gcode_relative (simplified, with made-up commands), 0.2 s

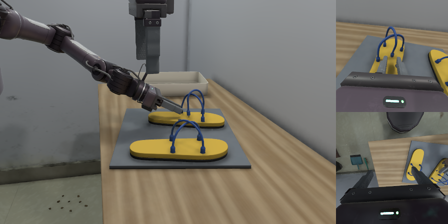R 463 -219 1121, 0 0 -100, 0 100 0, 110. L 624 153 882, 88 -13 -45, -12 -99 5, 26. Base. Camera 381 -739 1221, 21 91 -35, 97 -22 1

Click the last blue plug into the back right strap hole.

T2 G91 G1 X7.3 Y-1.8 Z-0.6 A0.3 B0.2 C0.2 S25.6
